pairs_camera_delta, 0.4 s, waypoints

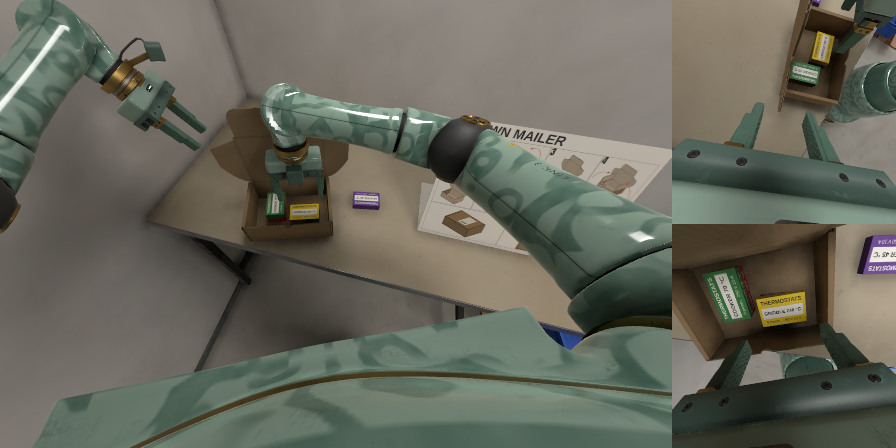R -88 -75 555, 0 56 83, 99 -11 8, 88. L -317 -201 508, 48 42 77, 9 85 -52, 50. Base. Camera 1350, 0 -52 -85

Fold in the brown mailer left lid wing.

R: position x=+3 y=-48 z=-55 rotation rx=+0.1 ry=-11.3 rz=-18.3 grip=-6 | L: position x=+0 y=+0 z=+0 | base forward=+0 left=+0 turn_left=+0.0
